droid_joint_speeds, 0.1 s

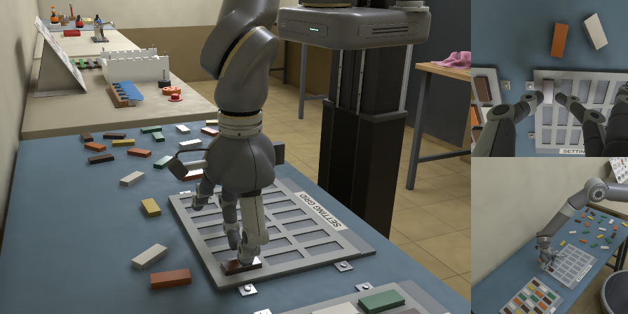R joints -38 65 6 70 -22 53 131, 560 453 51, 0 0 -100, -14 -99 0, 21, tips 0 -23 176, 30 124 158, 0 21 178, -30 124 158. Torso joints 915. Base. Camera 842 963 419, -44 -82 -37, -88 47 0

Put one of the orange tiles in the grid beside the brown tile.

[0.04, 0.00, -0.06, -0.32, -0.07, 0.46, -0.20, 0.86, 0.000, 0.000, 0.000, 0.000, 0.000, 0.000, 0.000, 0.000, 0.000, 0.000, 0.000, 0.000, -0.001, 0.000, 0.000, 0.00]
